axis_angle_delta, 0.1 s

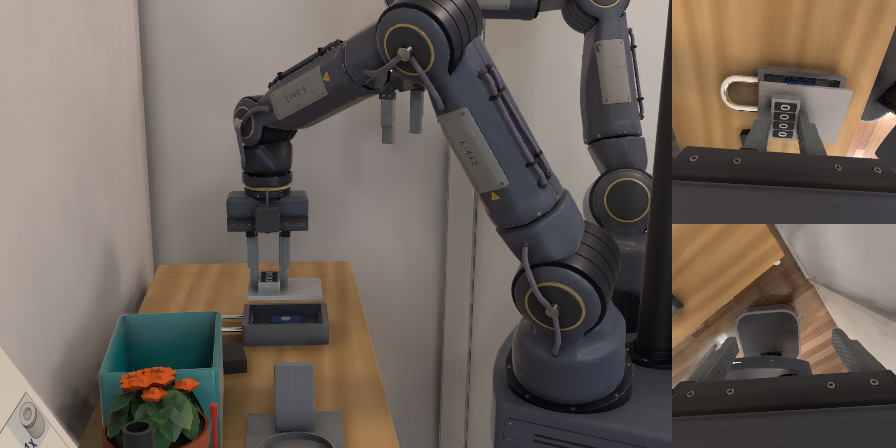R 420 -148 248, 0 0 -100, 0 -100 0, 110. L 473 208 87, 0 0 -100, -86 -50 0, 29. Base. Camera -126 1185 476, 44 -86 -26, -89 -45 0

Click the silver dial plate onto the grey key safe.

right position: 0.0 0.0 0.0; rotation: 0.08 -1.00 0.05 0.1
left position: 0.0 0.0 -0.3; gripper: 0.0
base: 0.0 0.0 0.0
